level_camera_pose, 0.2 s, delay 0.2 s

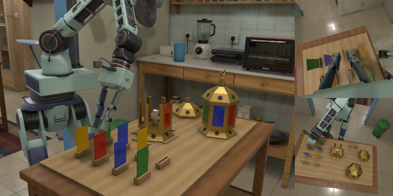R -142 329 855, -29 87 -39, -81 0 59, 28. Camera 480, 1 28 96, 100 -2 0
R465582464471587461419500559028

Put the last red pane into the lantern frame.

R465586463471588461420500559028
